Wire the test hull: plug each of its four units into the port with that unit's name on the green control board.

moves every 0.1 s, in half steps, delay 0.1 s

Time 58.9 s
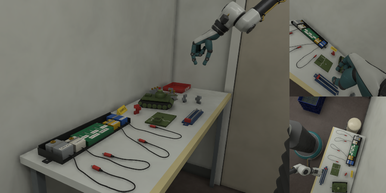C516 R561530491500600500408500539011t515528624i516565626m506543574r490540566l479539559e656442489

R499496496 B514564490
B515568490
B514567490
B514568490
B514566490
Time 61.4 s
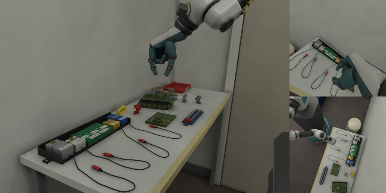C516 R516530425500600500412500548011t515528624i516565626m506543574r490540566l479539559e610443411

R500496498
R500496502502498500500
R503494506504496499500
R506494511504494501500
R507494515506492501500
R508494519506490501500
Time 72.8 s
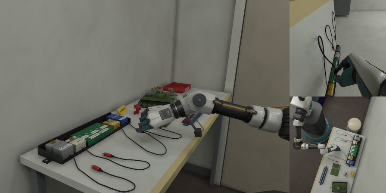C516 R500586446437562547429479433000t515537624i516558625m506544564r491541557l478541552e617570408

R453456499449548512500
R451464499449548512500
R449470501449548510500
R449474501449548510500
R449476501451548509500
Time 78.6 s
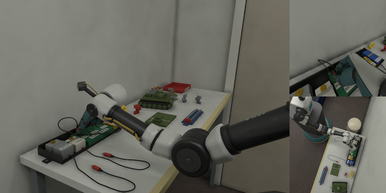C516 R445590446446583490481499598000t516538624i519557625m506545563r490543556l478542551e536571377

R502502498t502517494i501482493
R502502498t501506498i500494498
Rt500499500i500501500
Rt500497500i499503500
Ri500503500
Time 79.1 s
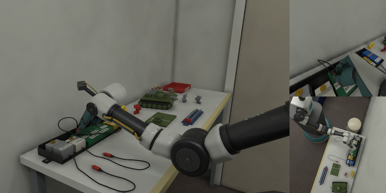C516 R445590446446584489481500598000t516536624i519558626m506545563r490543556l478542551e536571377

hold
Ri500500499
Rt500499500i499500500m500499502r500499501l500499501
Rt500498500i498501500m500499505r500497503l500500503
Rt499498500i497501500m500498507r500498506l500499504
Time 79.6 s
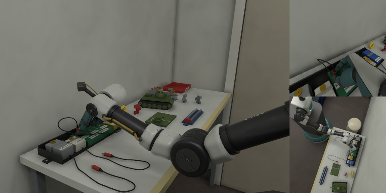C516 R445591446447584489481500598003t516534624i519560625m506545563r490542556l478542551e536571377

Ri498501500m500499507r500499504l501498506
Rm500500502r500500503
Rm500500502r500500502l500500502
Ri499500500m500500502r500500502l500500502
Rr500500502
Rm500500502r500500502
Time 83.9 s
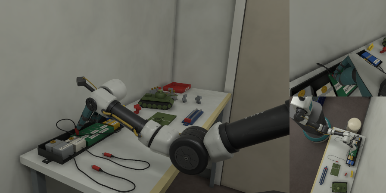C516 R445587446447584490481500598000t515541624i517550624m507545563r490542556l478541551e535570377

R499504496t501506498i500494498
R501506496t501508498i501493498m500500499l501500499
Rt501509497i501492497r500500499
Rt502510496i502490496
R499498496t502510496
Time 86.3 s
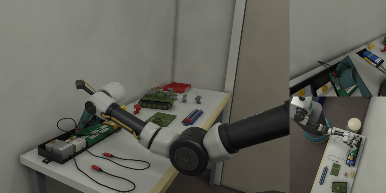C516 R444589445447584489481500598009t515529625i515564626m506544574r490540566l478539560e535570377

hold
hold
Rt500506500i500494500
hold
Rt500506500i501494500
Rt500506500i501494500
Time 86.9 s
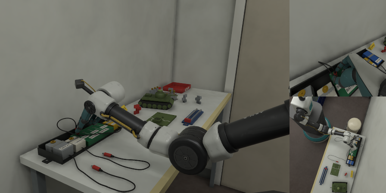C516 R443589445447584489481500598003t515534625i516559626m506544574r490540566l478539560e535570377

Rt500502499i500497499
Rt501507497i501492497m500500499r500501498l501501499
Rt501512495i502488495m501500497r500500497l501500497
Rt501514495i502487495l501500497
Rm500500497r500500497l501500497
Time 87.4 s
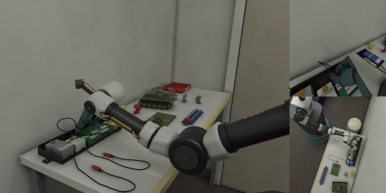C516 R443589445447584489481500598000t515535624i516557625m506544573r490540565l479539558e535570377

Rm500500497r500500497l501500497
Rm500500497r500500497
Rm500500497r500500497l500500498
hold
Rt502513496m500500497r500501497l500501498
hold
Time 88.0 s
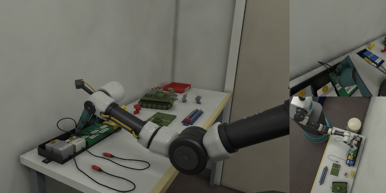C516 R443589445447584489481500598000t515536624i516557625m506544567r490540559l479539553e535570377

R504494499
Rm500500497r500501498l500501499
R506494501
hold
R502490500m500501499r499501499l500501499
R502488498
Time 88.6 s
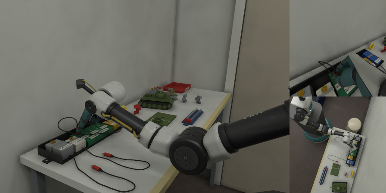C516 R444589446447584489481500598000t515536624i516557625m507544563r490541557l478541552e535570377

R502488498
R502494498
hold
hold
hold
R504494499499500504500
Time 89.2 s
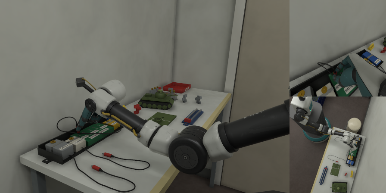C516 R444587446447584489481500598000t515536624i516557625m507545563r490542556l478542551e535569377

R504494501498500509500
R505494507496500509500
R504494509498500509500
R502494512498500509500
R502498510496500509500
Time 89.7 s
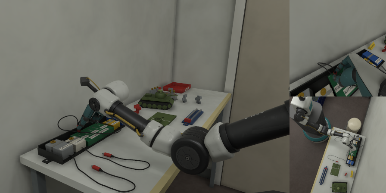C516 R444587448442581488481501598000t515536624i516557625m507545563r490542556l478542551e537571379

R504498511496500509500
R504498511498500509500
R503496507
R500496502
hold
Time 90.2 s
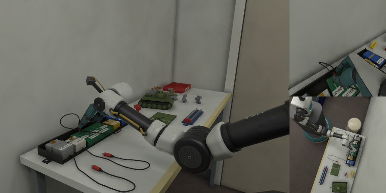C516 R445587451437576485480503598000t515536624i516557625m507545563r490542556l478542551e539571381

hold
R502496498
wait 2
R502488498
R502480498
R502470498
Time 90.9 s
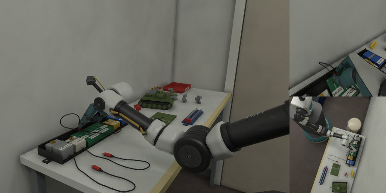C516 R445586451437576485480502598000t515536624i516557625m507545563r490542556l478542551e539571381

R502466498
R501462496
R501462494
R500464488
R498468480
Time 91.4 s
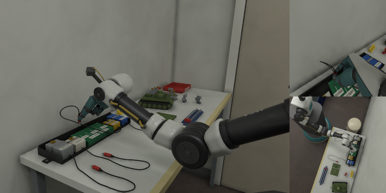C516 R445578451437576485480502598000t515536624i516557625m507545563r490542556l478542551e537569382

R499478474
R498486470
R500494469
R501496473
R501498484
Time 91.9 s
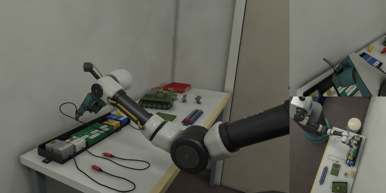C516 R444575444437576486481502598000t515536624i516557625m507545563r490542556l478542551e536570379

hold
hold
R502502498
R502508498
R500518498
R500522500
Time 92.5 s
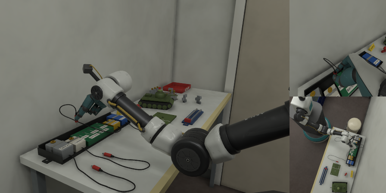C516 R444576443437576485480503598000t515536624i516557625m507545563r490542556l478542551e537571377

R500526502
R503526504
R501522506
R501518508
R501512506
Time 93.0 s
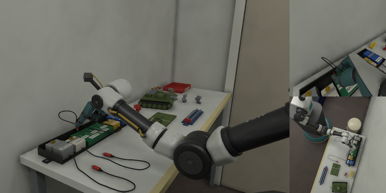C516 R444583444437576485480503598000t515536624i516557625m507545563r490542556l478542551e538573377

R500508502
R500502500
hold
R502498498
hold
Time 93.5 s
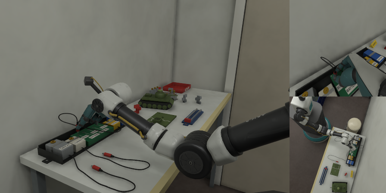C516 R444586446437576485480502598000t515536624i516557625m507545563r490542556l478542551e539573378

hold
hold
R502496498t502515495i503485494r500501500
R502498500t502516495i503484494
R502500500t502516494
R502502498
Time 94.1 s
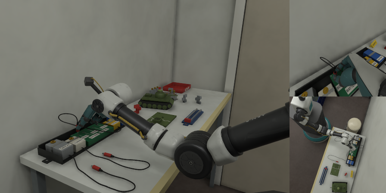C516 R444587446437576485480503598000t515536624i517557625m507545563r490543556l478542551e539573378

R502504498i502483493
R500502498
R500502498
R502500498
hold
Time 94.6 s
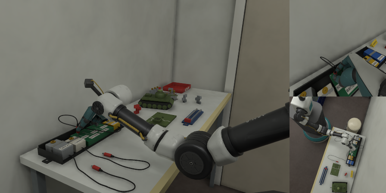C516 R444588446437576485480502598000t515536624i516557625m507545563r490543556l478542551e539573378

R501500496
R501502496
hold
R502502498
R502502498
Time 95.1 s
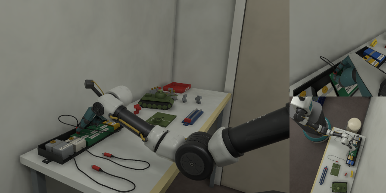C516 R444589446436576486480502598000t516536624i516557625m507545563r490543556l478542551e539574378

R501504496
R501504496
hold
hold
R501506496t502521492i504479491
R501510496t502522491i504477490
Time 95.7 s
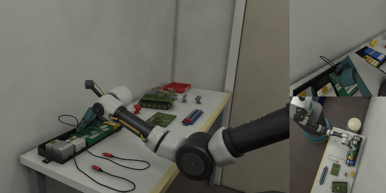C516 R444589446436576486480502598000t516536624i516557625m507545563r490543556l478542551e539574378

R501512496
R501514496t502523491
R501516496
R503518495
R503520495
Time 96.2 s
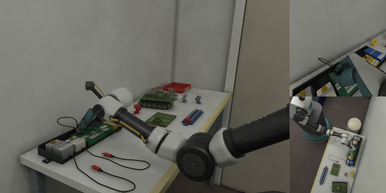C516 R444590446436575486480502598000t517537624i518557626m507545563r490543556l478542551e540574378

R501522496
hold
R501520494
hold
Rt501522491i502476488
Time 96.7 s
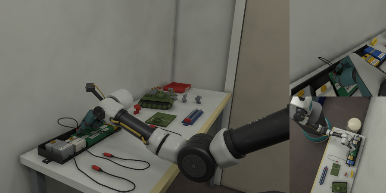C516 R445591446436575486481502598000t517537624i518557626m507545563r490543556l478542551e540575378

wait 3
R503516493
hold
hold
R501510496
R501506496
R501502496
R501498496
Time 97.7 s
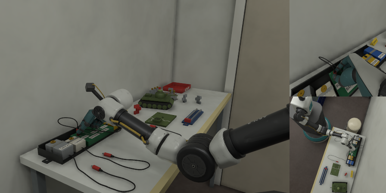C516 R444591446436576486480502598000t517537624i517557625m507545563r490543556l478542551e540575378

R502494498
R502492498
R502490498
hold
R502490498
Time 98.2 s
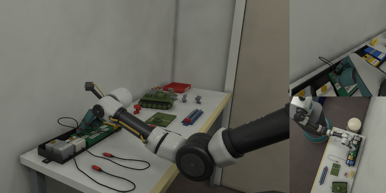C516 R444591446437576485480503598000t516537624i517557625m507545563r490543556l478542551e540575378

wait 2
R502492498t502511496i501488495
Rt501500500i501500500
Rt500498500i500502500
Rt500496500i500504500
Rt500494500i499506500m500500502r500499502l500499501
Rt501494500i499506500m500498506r500497503l501497503
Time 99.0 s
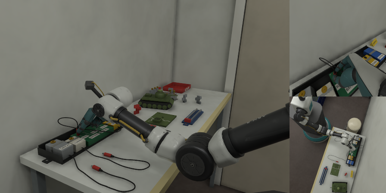C516 R444589446437576486480502598006t515532624i516562625m507545563r490542556l478542551e540574378

Rt500496500i499504500m500499504r500498506l500499504
Rm500499507r500499504l500499503
Rr500500503l500501504
R502498498m500500505r500500502l501499504
Rr500500502l501499504
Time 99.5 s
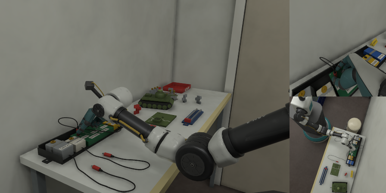C516 R444590446437576485480502598011t515528624i516566625m507544572r490540562l478540556e540574378

Rm499500502r500500502
R506492497r500500502
R516482497r500500502
R529470494504496499500
R540460486510492498500
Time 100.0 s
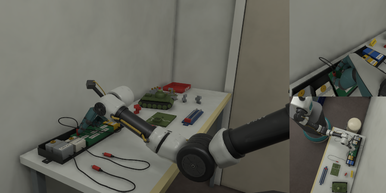C516 R446588446437576485480502598011t515528624i516566625m506543574r490540565l479539559e540575378

R546456475522482498500
R542460462538468495500
R536470454547460491500
R530476452553456490500
R527480450555454492500
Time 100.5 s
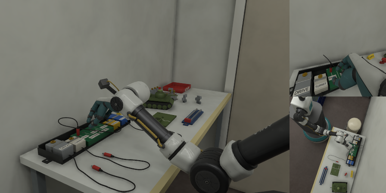C516 R457580439443582494457477587011t515528624i516566625m506543574r490540566l479539559e549584375

R525484448553454492500
R523490449553454492500
R521492449555454492500
R519496450555456490500
R517498448555454490500
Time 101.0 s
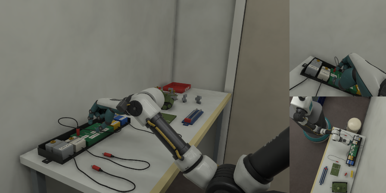C516 R463577427448584514427448544011t515528624i516566625m506543574r490540566l479539559e557592369

R517500450553454492500
R517502450553454492500
R517506452553456492500
R515508450553454490500
R515512452555454490500
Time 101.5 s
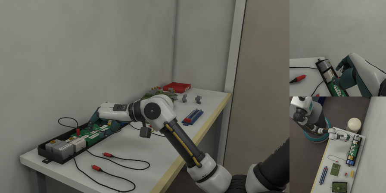C516 R467579415445577532416447486011t515528624i516566625m506543574r490540566l479539559e565596364

R513514453555454492500
R514522455553456492500
R512524457553456490500
R511528461549458491500
R510528466546462493500
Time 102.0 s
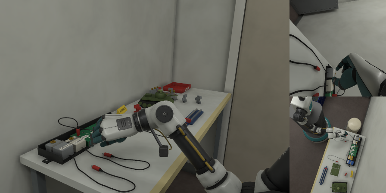C516 R470584404436564543429474434011t515528624i516566625m506543574r490540566l479539559e570599361

R507534472537468493500
R504534479529474494500
R504532487520482496500
R504528491510492498500
R503518495
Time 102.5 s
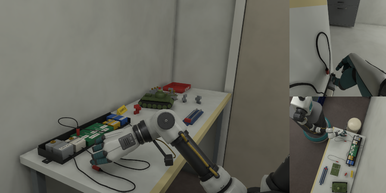C516 R471592399428555544446497416011t515528624i516566625m506543574r490540566l479539559e573600358

hold
R500498498
hold
hold
R502504498
R502512498500498500500
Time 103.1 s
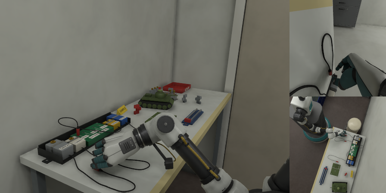C516 R472594399429555544446497416011t515528624i516566625m506543574r490540566l479539559e574601357

R502516498
R500514500
R500512498
R502510498t500504500i500495500
R501506496
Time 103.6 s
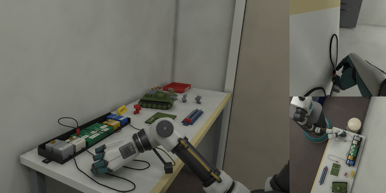C516 R472599399428555543447497415010t515529624i516565626m506543574r490540566l479539559e576601357

R500502498i500495500
R500500498t500503500i500494500
Rt500503500i500495500
Rt501503501i501494500
Rt501504500i501493499
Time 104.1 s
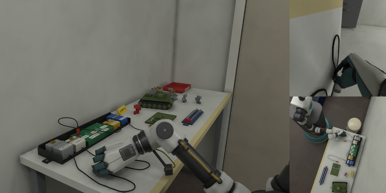C516 R472600399428554543447497415003t514533624i516559626m506544574r490540566l479539559e576601357

Rt501501500i501495499
Rt501506498i501491497m500500499r500500499l500500499
Rt501511496i502487495m501500497r500500497l501500497
Rt502513495i503486494
Rt502514496i503485495m500500497r500500497
Rm500500497r500500497l501501497
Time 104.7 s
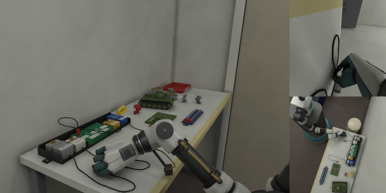C516 R472600399428554543447497415000t515534624i516556626m507544572r490540563l479539557e576601357

Rm500500497
R502494498m500500497r500500497
R502482500m500500497r500501497l500500498
R499464506494504501500
R497444515486514503500t501510497i500490496m500500497r500501498l500500498
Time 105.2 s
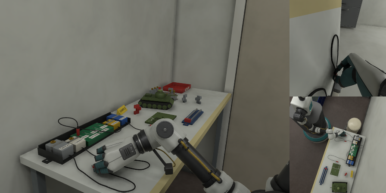C516 R472598399428555543447497415000t515535624i517556626m506544567r490540559l479540554e576601357

R497438525472526505500t501507498i499493497r500501499l500501499
R495438538461536507500m500501499r500502499
R493446548454544507500i501493498r499501500
R492450554450548507500m500500501l500500501
R490460557451548509500i501492498r500500501
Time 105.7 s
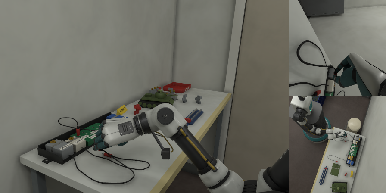C516 R471585407437564544429474435001t515534624i516556626m506544565r490542557l479541552e572599364

R490464557451548509500t502509498i502490497
R491470559449550510500t502510497i502489496m500501499r500501499l500501499
R491472561449550510500t502512496i502488495m500501498
R490478563449548510500t501513495i502487495r500501498
R490480563449548510500t501514495i502486495l500500499
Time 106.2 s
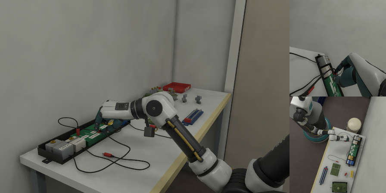C516 R468577425450579535415448493001t515534624i516556626m506545564r490543557l478542552e565594372

R490484563450548507500m500500499
R490486563450550507500
R490490563450550507500
R488494563449550510500
R486498564449548510500
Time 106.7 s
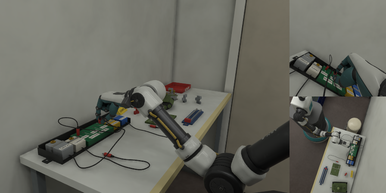C516 R465575441455588517428453552001t515534624i516556626m506545563r490543556l478541551e556586380

R485502562449548508500
R485504560450548507500
R483510560452548507500
R482514554455544509500
R482520546459540508500
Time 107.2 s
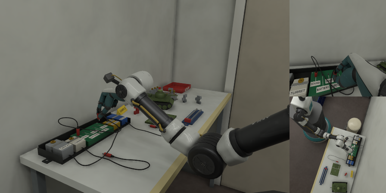C516 R461577457451587496461482590001t515534624i516556626m506545563r490543556l478541551e547574388

R480524536469530506500
R478528524482518503500
R478526514492510501500
R483522505
R490512500t501510497i502490497
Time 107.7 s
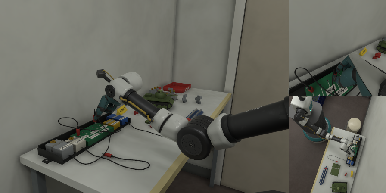C516 R456584464447584489480500598001t515534624i516556626m506545563r490543556l478541551e542567390

R497504496t500507498i501494498l501500500
Ri501493498m500499502r500500501l501500501
Rr500499502
Rl500499502
hold
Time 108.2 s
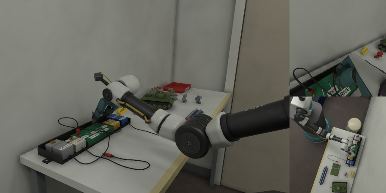C516 R454586464446584489480500598001t515534624i516557626m507544564r490543557l478541552e541566390

R502498498
R500498500
R500500500
hold
R502500498
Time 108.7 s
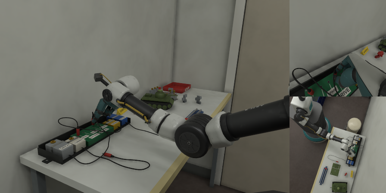C516 R454587465446584489480500598001t515534624i516556626m507544565r490542558l478540553e540566390

R502502498
R504502497
R504500497
R502500498
hold
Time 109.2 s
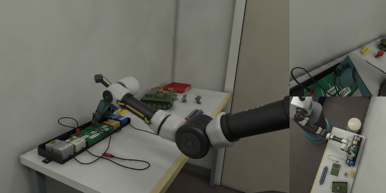C516 R454588465446584489480500598001t515534624i516556626m507544565r490542558l478540553e541566390

R501500496
R501502496
Rt501508498i502491497m500500501
R501502496t501509497i502490496m500501500l501501499
R501504496t501511497i502488496m500501499r499501499
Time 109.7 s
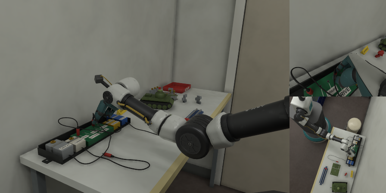C516 R454588465446584489480500598001t515534624i516556626m507544565r490542558l478540553e541566390

Rt501512497r499501498l500501498
Rt501514496i502487495m500500498
Ri502486495
hold
hold
